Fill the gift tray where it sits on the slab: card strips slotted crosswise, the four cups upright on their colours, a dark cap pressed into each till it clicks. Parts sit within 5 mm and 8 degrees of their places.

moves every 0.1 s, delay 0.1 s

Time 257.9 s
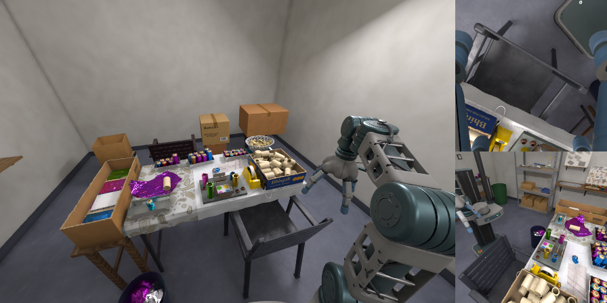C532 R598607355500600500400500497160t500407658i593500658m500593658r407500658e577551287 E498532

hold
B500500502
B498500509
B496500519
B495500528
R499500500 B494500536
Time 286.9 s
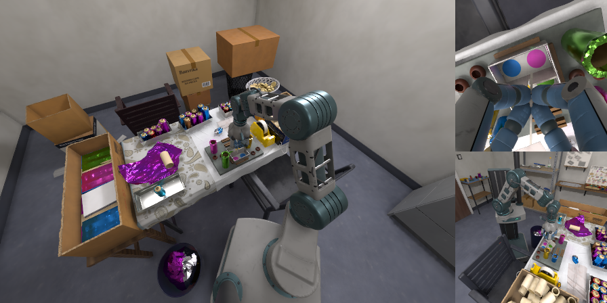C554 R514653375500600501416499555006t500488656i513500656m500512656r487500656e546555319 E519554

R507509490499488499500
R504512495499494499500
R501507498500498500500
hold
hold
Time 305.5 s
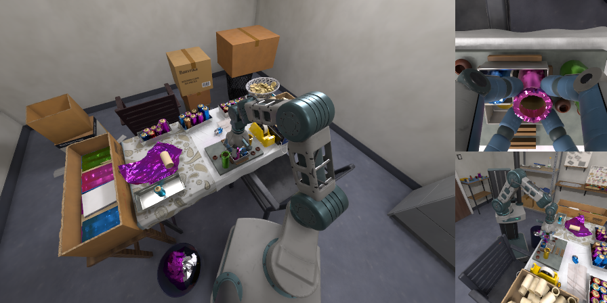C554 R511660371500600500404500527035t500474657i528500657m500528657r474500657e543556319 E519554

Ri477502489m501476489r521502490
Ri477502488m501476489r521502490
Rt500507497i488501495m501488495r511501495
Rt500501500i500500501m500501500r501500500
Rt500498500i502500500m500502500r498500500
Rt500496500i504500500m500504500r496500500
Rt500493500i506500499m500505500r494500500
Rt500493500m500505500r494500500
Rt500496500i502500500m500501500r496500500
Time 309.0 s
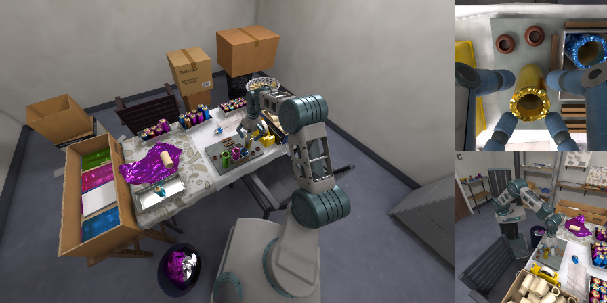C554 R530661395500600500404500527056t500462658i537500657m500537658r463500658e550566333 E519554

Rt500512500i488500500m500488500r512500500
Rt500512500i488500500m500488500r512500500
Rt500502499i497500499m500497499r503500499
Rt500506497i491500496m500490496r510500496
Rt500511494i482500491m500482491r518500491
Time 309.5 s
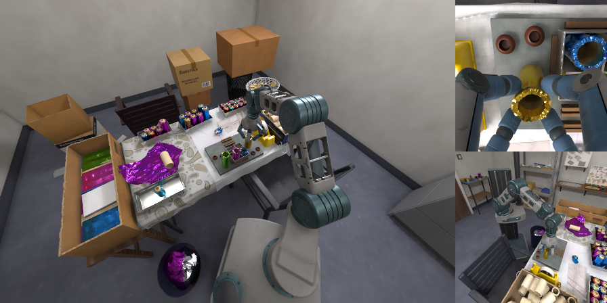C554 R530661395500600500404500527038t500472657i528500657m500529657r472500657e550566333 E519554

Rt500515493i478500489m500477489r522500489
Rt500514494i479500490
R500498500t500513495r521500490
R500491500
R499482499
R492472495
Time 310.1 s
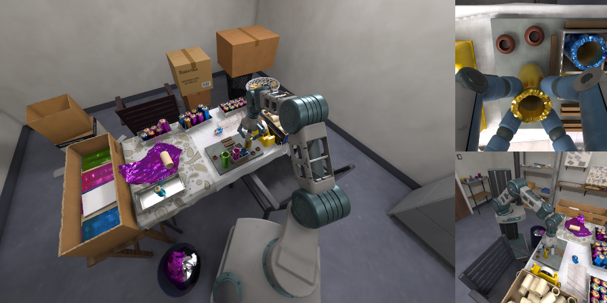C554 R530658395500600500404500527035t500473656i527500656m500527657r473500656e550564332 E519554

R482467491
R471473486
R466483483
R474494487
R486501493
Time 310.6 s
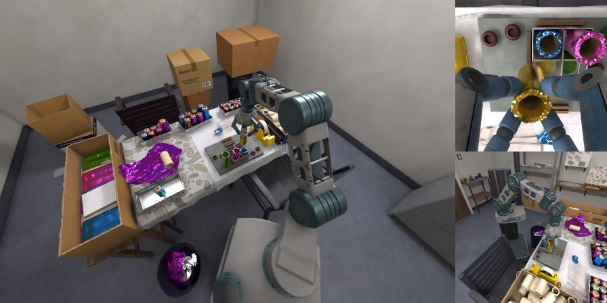C554 R518646389500600500404500527035t500473656i527500656m500527657r473500656e545559326 E519554

R496503498
R499501499
hold
hold
hold
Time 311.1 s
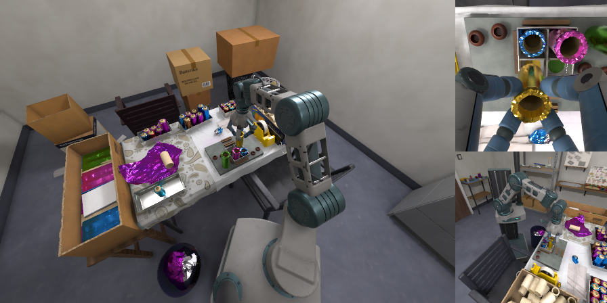C554 R516647388500600500404500527035t500473656i527500656m500527657r473500656e545559326 E519554

R500504500
R500509499
R499511497
R499511495
R499514496
R500517499
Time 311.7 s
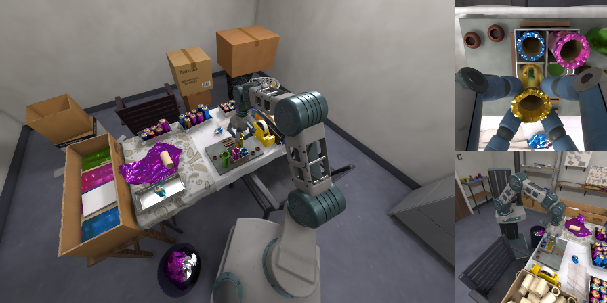C554 R516652387500600500404500527035t500473656i527500656m500527657r473500656e544560327 E519554

R501518501
R501517502
R501512501
R500507500
hold
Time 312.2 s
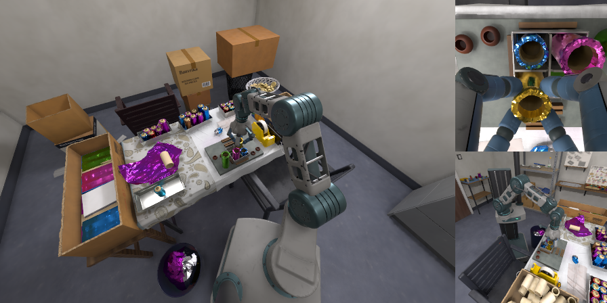C554 R516660387500600500404500527035t500473656i527500656m500527657r473500656e543563329 E519554

hold
hold
Rt500506498i489500496m500489496r511500496
Rt500500499i501500500m500499500r500500499
Rt500498500i502500500m500502500r498500500
Rt500496500i504500500m500504500r496500500
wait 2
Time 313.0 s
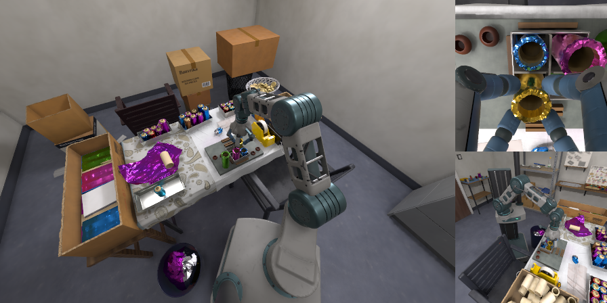C554 R516660387500600500404500527043t500469656i531500657m500531657r469500657e543563329 E519554

hold
Rt500499500i501500500m500501500r499500500
R500497500t500498500i502500500m500502500r498500500
R500492500t500498501
R500488500i502500501
R500487500
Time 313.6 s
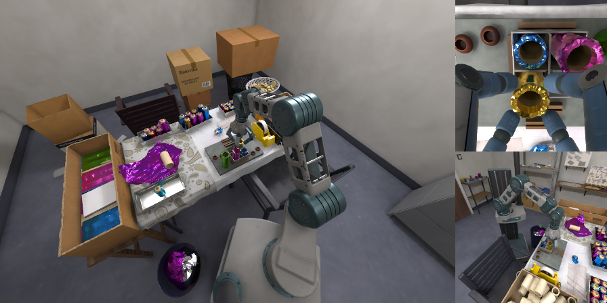C554 R516657387500600500404500527048t500467657i533500657m500533657r467500657e544562328 E519554

R500489500
hold
Rr499500501
hold
hold
R503494500500499500500t500505500i494500500m500496500r505500500
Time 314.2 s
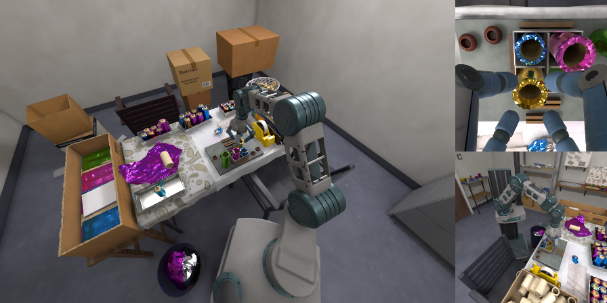C554 R516654387500600500404500527048t500466657i534500658m500533657r466500658e544561327 E519554

R508489501500498500500r506500500
R522493501500496500500t500505500i494500500r506500500
R535502502500494500500t500505500i495500500m500496500r505500500
R545509502500493500500t500503500m500496500r504500500
R549512503500492500500t500501500i498500499m500499500r502500499
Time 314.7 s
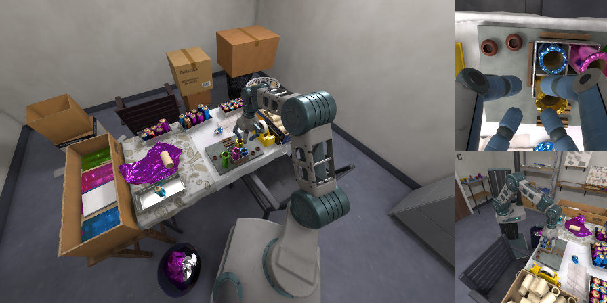C554 R529654388500600500402500519035t500474658i526500658m500528657r473500658e551559326 E519554

R546519502500492500500t500504498i493500497m500495498r507500497
R537526502500493500500t500501500i499500500m500498500r501500500
R522526501i501500501
R509521500t500498501e506511505
R502512500e502506502
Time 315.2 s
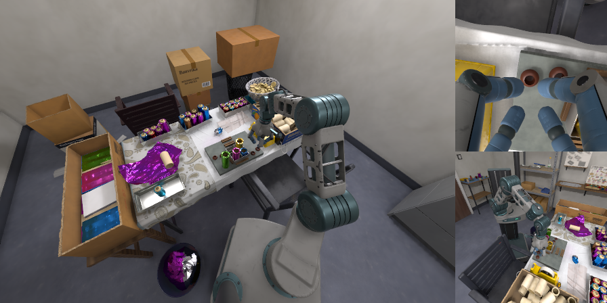C554 R545665389500600499400500510031t500475657i525500657m500525657r475500657e559563328 E519554

Rr499500500e501502500
R500500500
hold
hold
R500507500
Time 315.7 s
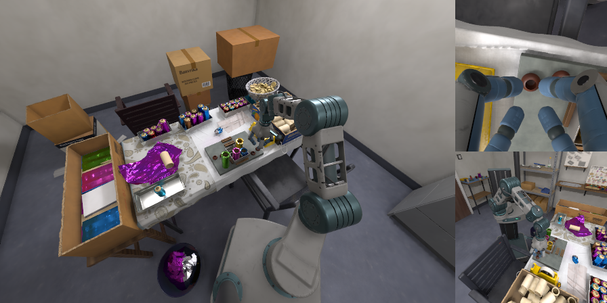C554 R545666389500600500401500510032t500474658i525500658m500525657r475500657e560564329 E519554

R500515499
R501521499
R501522500
R500519500
R500514499500501500500
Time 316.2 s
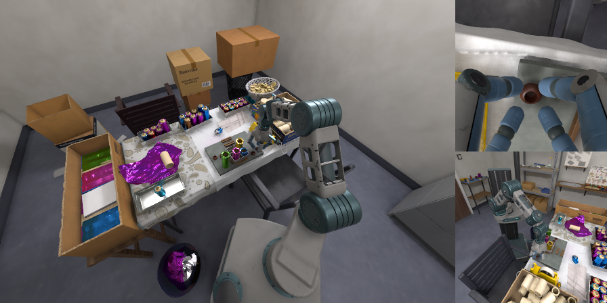C554 R545676388500600500401500510032t500474658i525500658m500525657r475500657e559568332 E519554

R503507495500507500500
R506502492501513500500
R507500489501512500500
R507500488500508500500
R506501489501504501500
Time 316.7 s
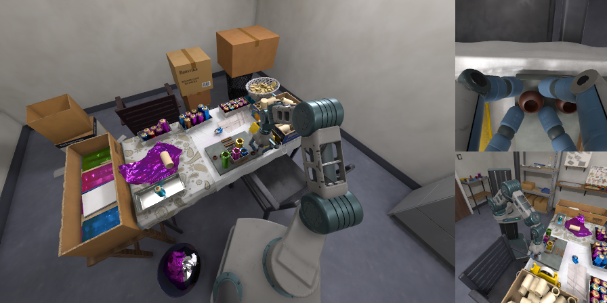C554 R547678384500600500403500526032t500474657i525500657m500525657r475500657e560566330 E519554

R505501491502502501500i501500500
R504502494506500503500
R502504497509499505500
R501503498507500505500m500500501
hold
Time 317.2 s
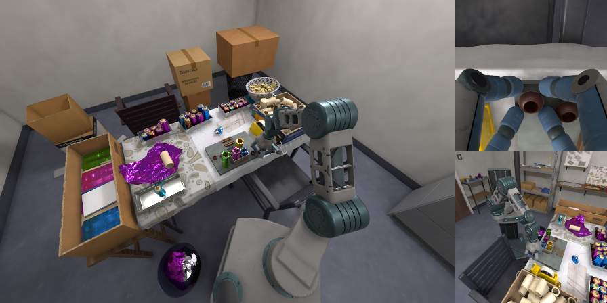C554 R549678382494599511404491527032t500474657i526500657m500526657r475500657e564563325 E519554

hold
R500502500
Rm500501501
Rt500505500i495500500m500495500r504500500
hold
Rt500505500i495500500m500495500r505500500
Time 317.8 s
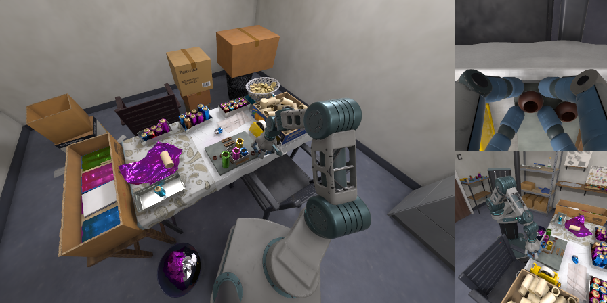C554 R549678382493599511404490527027t500477658i523500658m500524658r476500657e565563325 E519554

Rt500501500i499500500m500498500r501500500
Rt500503498i495500497m500494497r505500497
R501503500t500506497i490500495m500489495r510500495
Rt500508496i487500494m500486493r513500494
Ri488500495r511500495
hold
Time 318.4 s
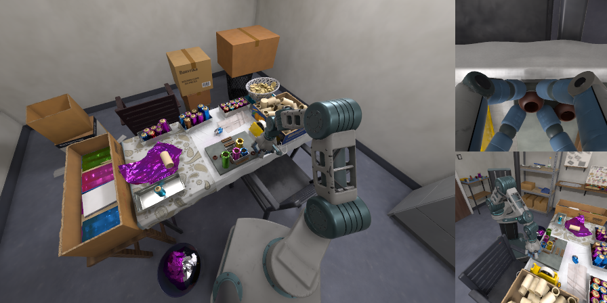C554 R549678382493599511404490527024t500479657i521500657m500522657r478500657e565563325 E519554

Rm500488495
R501498500
R501491500
R497480499
R490469498499500499500
R479467496497500498500
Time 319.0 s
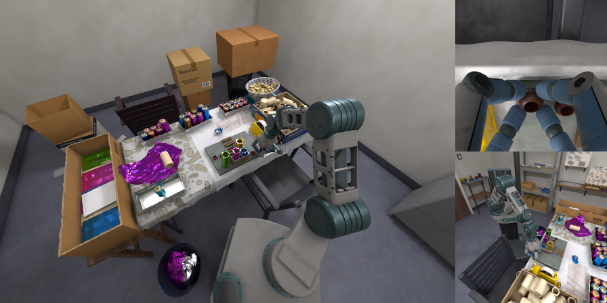C554 R548673382494599511404491527024t500479657i521500657m500522657r478500657e565559321 E519554

R466471494496500497500
R457476492495500497500
R454477491494500497500
R460481492495500497500
R469489493496500498500
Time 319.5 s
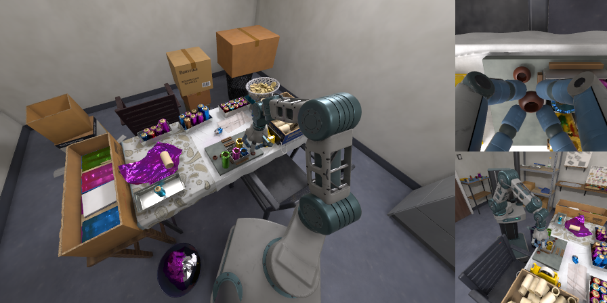C554 R529658378498600503404498527024t500479657i521500657m500522657r478500657e553555319 E519554

R480500495497500499500
R490511498
R497517500
R500514500
R500509500
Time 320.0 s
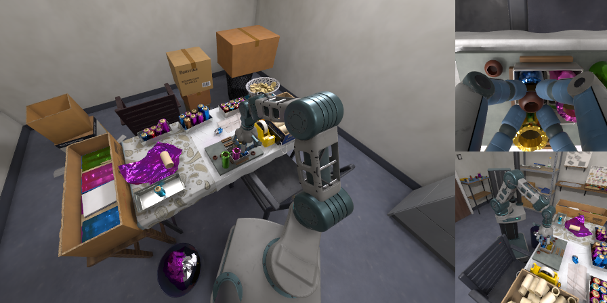C554 R522661376500600500404500528024t500479657i521500657m500522657r478500657e549558322 E519554

hold
hold
hold
Rt500503499i494500498m500494498r506500498
Rt500501500i499500500m500501500r499500500
Rt500498500i502500500m500502500r498500500
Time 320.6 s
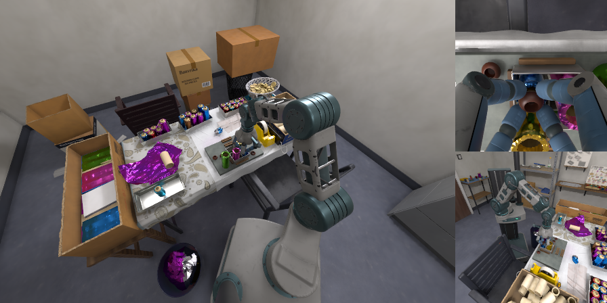C554 R522663376500600500404500527024t500479657i521500657m500522657r478500657e549558322 E519554

Rt500497500i503500500m500503500r497500500
hold
Rt500497500i503500500
Rt500498500m500501500
Rt500498500i502500500r499500500
R500497500
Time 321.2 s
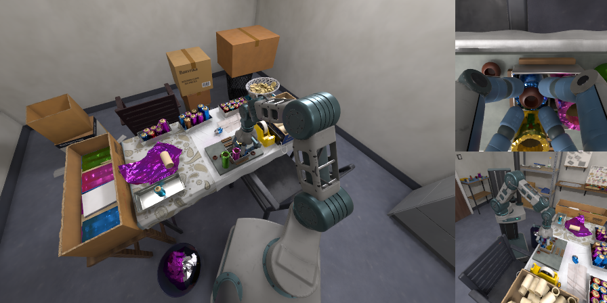C554 R522663376500600500404500527032t500475657i525500657m500526657r475500657e549558322 E519554

R500493500
R500489500
R500488501
R499491501
hold
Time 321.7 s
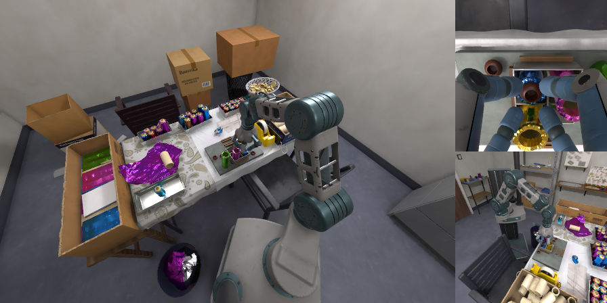C554 R522658376500600500404500527033t500474657i526500658m500526657r474500657e549556321 E519554

R500499500
hold
hold
R506501498
R513503496
R516505495
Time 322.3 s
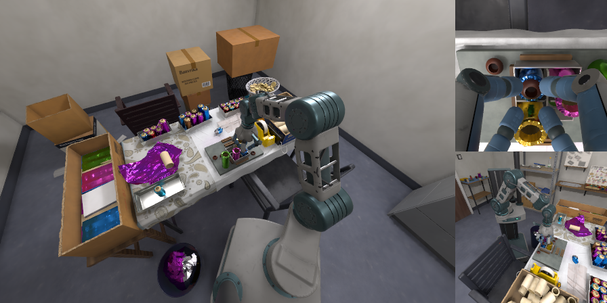C554 R523658376500600500404500527033t500474657i526500658m500526657r474500657e551556320 E519554

R514507495
R508509497
R501509499
R498510500
R499512500m500503501
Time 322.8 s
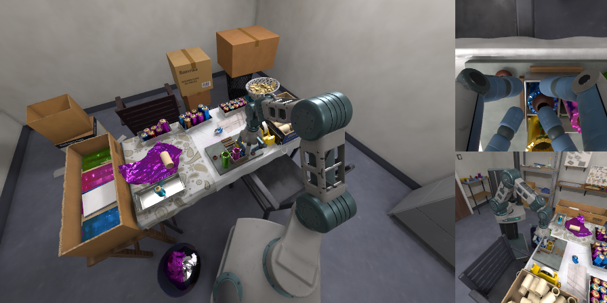C554 R527661375499600501404499527030t500474657i526500658m500523656r474500657e552556320 E519554

R500511500m500505503
R502509499m500508505
R503503499m500510506
R503497499m500512507
R499494500499500498500m500512506
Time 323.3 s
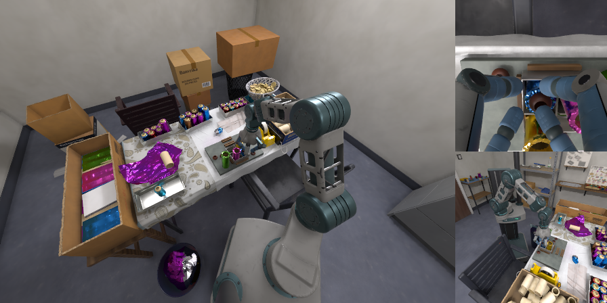C554 R527661375499600501404498527029t500474657i526500658m500522655r474500657e553556320 E519554

R492492502
R487493503m500507503
R485495504m500499500
R490498503m500495498
Rm500494497
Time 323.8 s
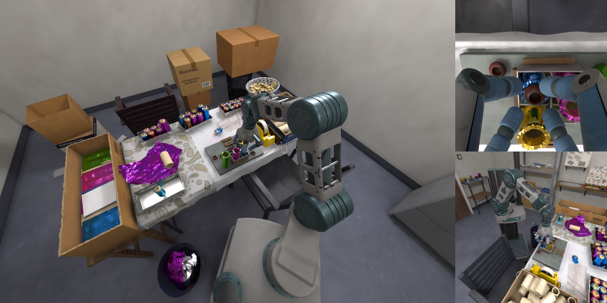C554 R522658376500600500404500527039t500474657i526500658m500532660r474500657e549556320 E519554

hold
hold
hold
R500495500t500495500i505500500m500504500r494500500
R500492499t500494500i506500500m500506500
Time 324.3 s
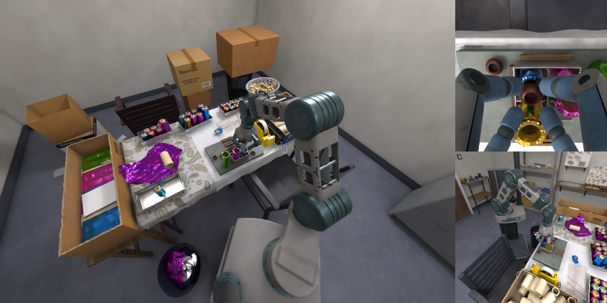C554 R522658376500600500404500527034t500474657i526500658m500527658r474500657e549556320 E519554

R500493500m500505500
hold
hold
hold
Rr499500500
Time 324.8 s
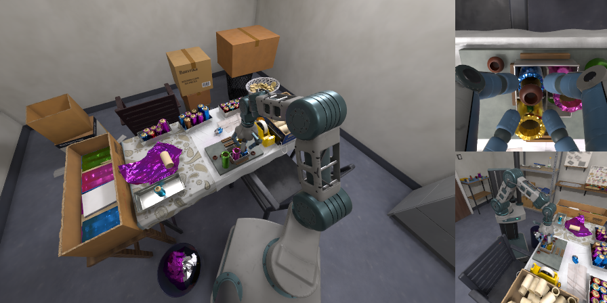C554 R522655376500600500404500527045t500468657i532500658m500532658r468500657e549555320 E519554

hold
hold
hold
hold
hold
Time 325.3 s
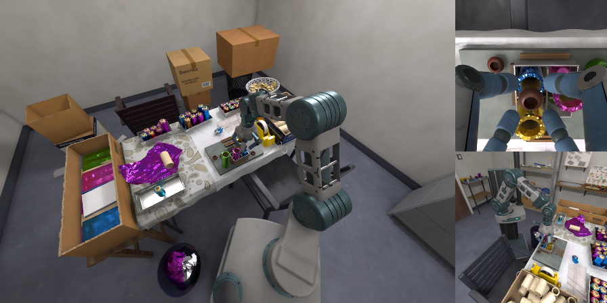C554 R522655376500600500404500527045t500468657i532500658m500532658r467500657e549555320 E519554

hold
hold
hold
hold
hold
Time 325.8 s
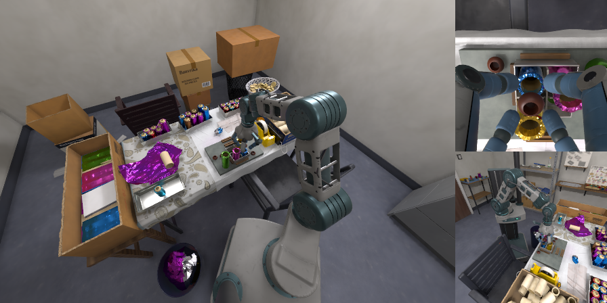C554 R522655376500600500404500527045t500468657i532500658m500532658r467500657e549555320 E519554

hold
hold
hold
hold
R500492500
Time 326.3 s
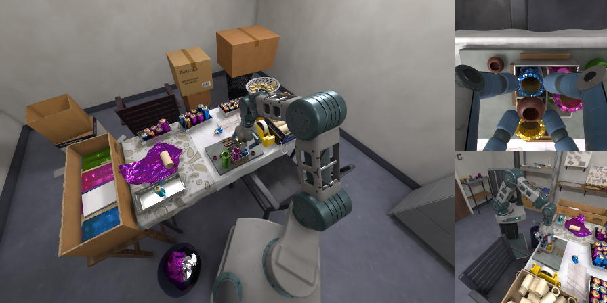C554 R522655376500600500404500527045t500468657i532500658m500532658r467500657e549555320 E519554

R500484500
R501478500501500503500
R503480499501500506500
R506489499503500510500
R507499498504500515500
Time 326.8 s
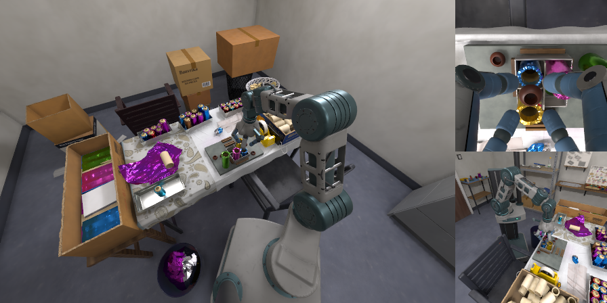C554 R522647376495600502404494527045t500468657i532500658m500532658r467500657e555552315 E519554

R507504497504500518500
R508504498504500519500e532501492
R507505498505500518500
R508505497505500518500
R507505497505499519500
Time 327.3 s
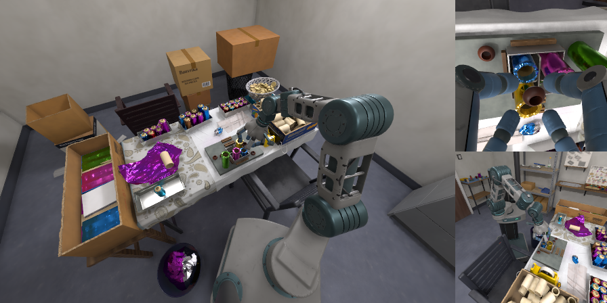C554 R525649375466593510410464525045t500468657i532500658m500532658r467500657e569552311 E519554

R508505498505499519500
R508505498505500519500
R508505498505500519500
R508506498504500519500
R508506498504500518500
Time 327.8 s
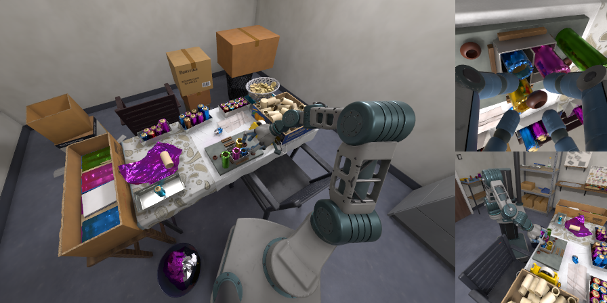C554 R528651375438576518427435520045t500468657i532500658m500532658r467500657e582557314 E519554

R507506498505500518500
R507506497505500519500
R508506498505500519500
R508506498505500518500
R507506498505500518500
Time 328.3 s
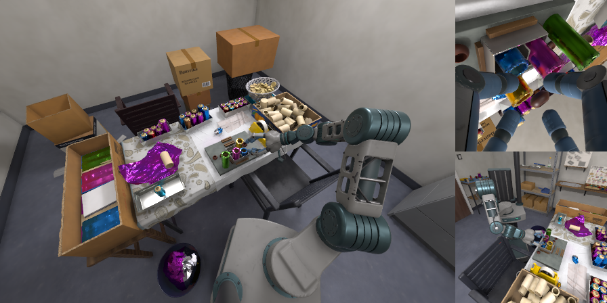C554 R531653374417551523451414513045t500468657i532500658m500532658r467500657e595570321 E519554

R506507498505500518500
R505509499504500515500
R504510499503500511500
R502507499
hold
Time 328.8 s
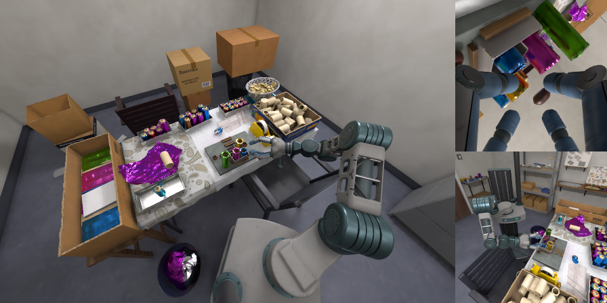C554 R534656373407527526474404507045t500468657i532500658m500532658r467500657e603587327 E519554

hold
Rt500510500i494500501m500509499r506500501
Rt500509503m500509500
Rt500509502i494500501m500509500r506500501
Rt500512499i494500501m500507500r506500501
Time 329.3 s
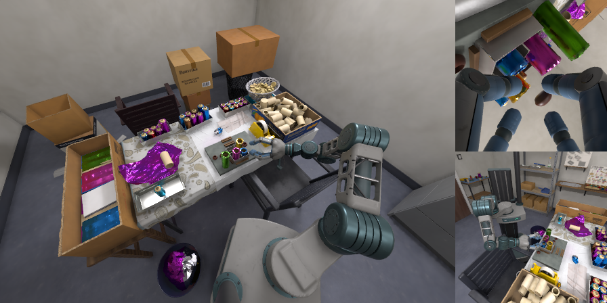C554 R534657373407526526474404507045t500476659i528500658m500539657r472500658e603587327 E519554

Rt500510498i494500501r506500501
Ri494500501r506500501
Ri493500500r506500500
Ri493500500r507500500
Ri491500498r507500499
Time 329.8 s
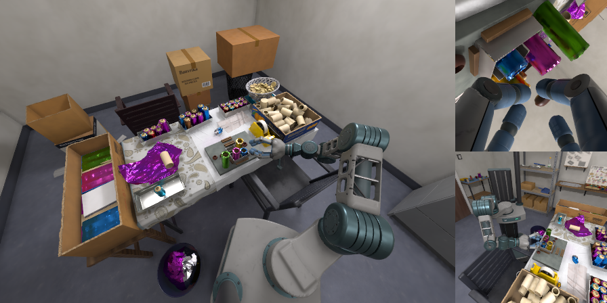C554 R534657373407526526474404507039t500486657i519500660m500545657r480500659e603587327 E519554

Ri492500498r508500499
Ri494500498r507500498
Rr505500499
hold
R497501501
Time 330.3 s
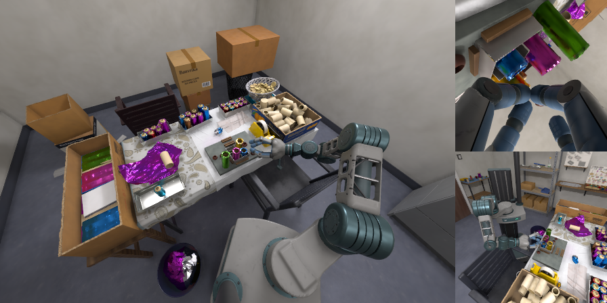C554 R534657373407527526474404507039t500486657i511500658m500545657r489500658e603587327 E519554

R491503503
R486504504500500501500
R485503504
R486501504
R486500503
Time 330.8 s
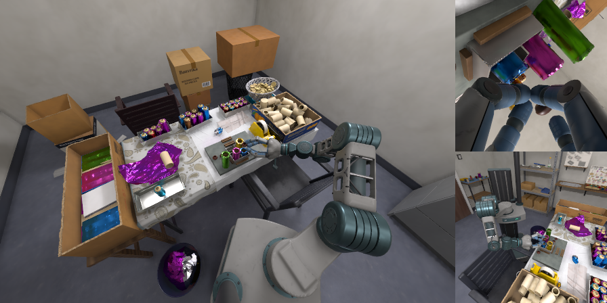C554 R528658375407526526475403507039t500486657i511500658m500545657r489500658e599588330 E519554

R487500503
R489499503
R492499502
hold
hold
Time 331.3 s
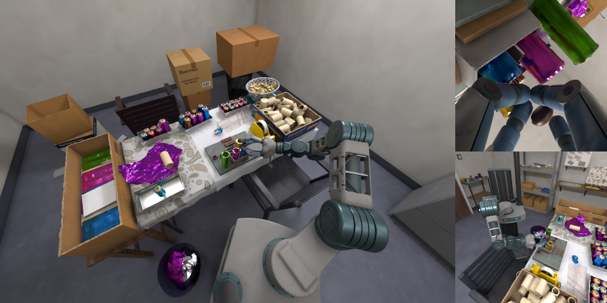C554 R523658376407526526475403507039t500486657i511500658m500545657r489500658e596588332 E519554

hold
Rm500491500
hold
Rm500491500
hold
hold
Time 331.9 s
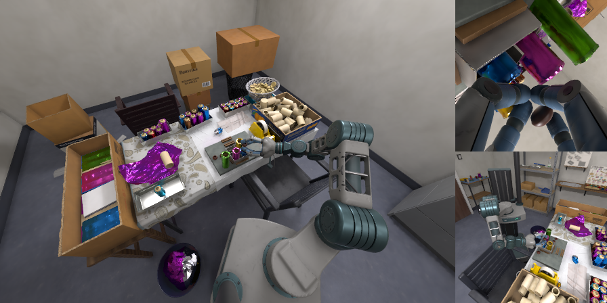C554 R523658376407526526475403507031t500486657i511500658m500536657r489500658e596588332 E519554

Rm500497500
Rm500496500
Rm500495499
R500500500m500494499
hold
Rm500494498
Rm500495498
Rm500496497
Rt500491498
Rm500498498
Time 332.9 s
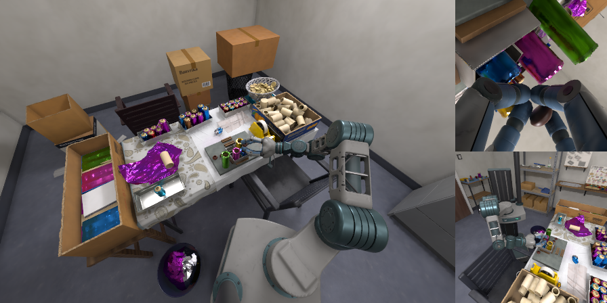C554 R523658376407526526475403507030t500485657i511500658m500534657r489500658e596588332 E519554

Rt500490499m500498500
Rt500485501m500499501
Rt500484502m500499502
Rt500483502m500499502
Rt500479504m500500501
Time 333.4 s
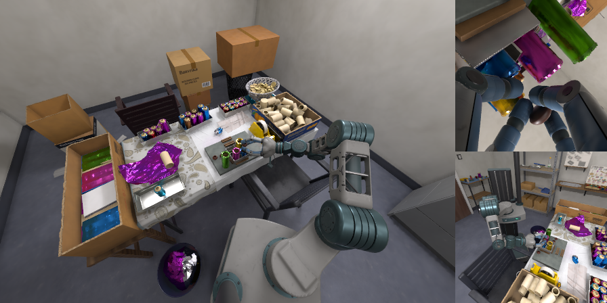C554 R523657376407526526475403507041t500474654i510500657m500534658r490500658e596587332 E519554

Rt500475506i499500500r501500499
Rt500473506i498500500m500501499r502500498
Rt500472506r503500498
Ri497500499
Rt500472505r504500498
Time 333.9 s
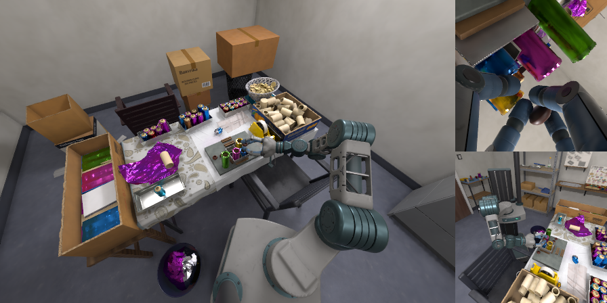C554 R523656376407526526475403507048t500467656i509500658m500535658r491500657e596586332 E519554

Rt500472504i500500499r501500500
Rt500472504i501500500r500500501
Rt500472504r499500501
Rt500472503
Rt500473503
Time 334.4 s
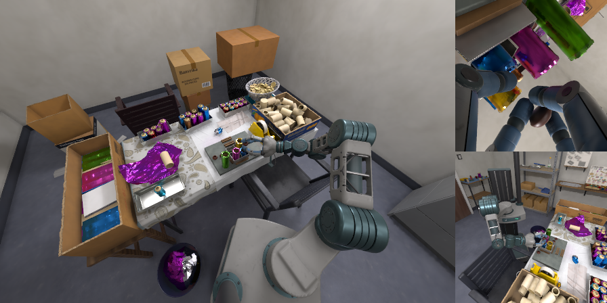C554 R523655376407526526475403506051t500465658i510500658m500535658r491500658e596586332 E519554

R498507501t500474503
R498502501
R498497501t500475502
R499495501t500479501
R499495500t500487500
